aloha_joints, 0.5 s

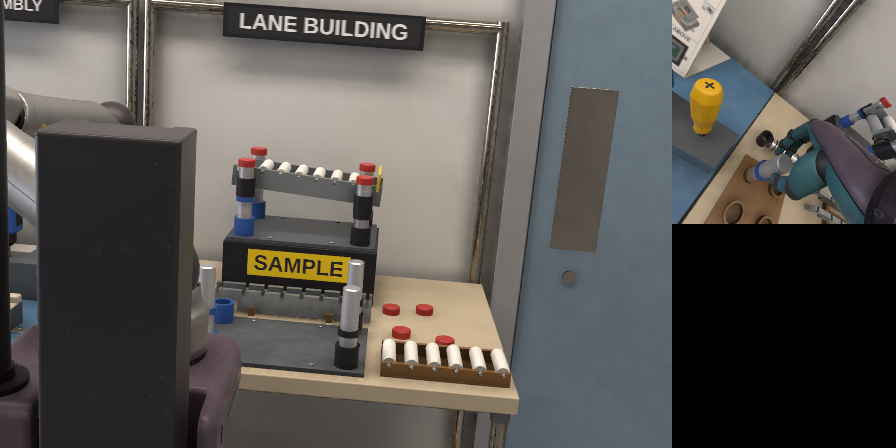R joints -71 63 -85 97 80 48 -27, 594 171 1002, 0 0 -100, 100 -5 0, 24, tips 15 24 125, 24 63 126, 6 63 126, -10 40 66, -21 39 59. Torso joints 681. Camera -931 -210 1408, 97 -1 -23, 1 -100 7
[-1.246, 1.095, -1.485, 1.700, 1.389, 0.839, -0.471, 0.25, 0.015, 0.024, 0.125, 0.024, 0.063, 0.126, 0.006, 0.063, 0.126, -0.010, 0.040, 0.066, -0.021, 0.039, 0.059, 0.681]

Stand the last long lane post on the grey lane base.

[-1.252, 1.074, -1.513, 1.688, 1.353, 0.865, -0.452, 0.07, 0.016, 0.039, 0.122, 0.023, 0.054, 0.124, 0.006, 0.059, 0.124, -0.010, 0.040, 0.061, -0.020, 0.040, 0.055, 0.681]
